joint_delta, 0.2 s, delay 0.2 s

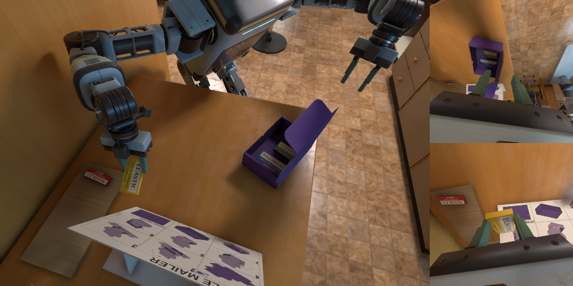R joints 96 106 -56 102 91 -90 49, 352 -647 944, 13 -15 -98, 78 63 1, 50. L joints 132 21 -77 80 106 -81 -22, 576 11 1031, 7 -46 -88, 99 12 1, 45. Torso joints 325. Base. Camera 752 -691 1544, -44 37 -82, 64 77 1

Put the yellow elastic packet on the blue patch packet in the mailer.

R473392533649414529605490 B500500500
